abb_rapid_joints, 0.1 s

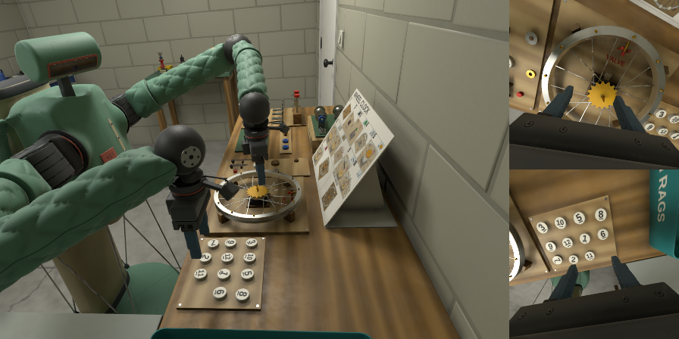R joints 110 80 -94 122 -79 102 -137, 581 -466 128, 0 0 -100, 1 -100 0, 62. L joints 112 17 -104 103 109 -79 92, 676 -123 87, 0 0 -100, 18 -98 0, 74. Torso joints 510. Base. Camera 779 -947 559, -13 87 -48, 99 10 -8
T_ROB_R: MoveAbsJ [110.5,80.0,-94.0,122.4,-78.7,101.5,-137.4], vmax, fine, tool0;
T_ROB_R: g_MoveTo 61.9;
T_ROB_L: MoveAbsJ [112.5,16.8,-103.8,103.1,109.1,-78.8,92.4], vmax, fine, tool0;
T_ROB_L: g_MoveTo 74.0;
Set_torso [510.4];
Set_base [0.0,0.0,0.0];

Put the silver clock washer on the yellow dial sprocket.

T_ROB_L: MoveAbsJ [112.6,21.8,-104.3,105.2,108.4,-79.6,86.2], vmax, fine, tool0;
T_ROB_L: g_MoveTo 44.5;
Set_base [0.0,-0.1,0.0];
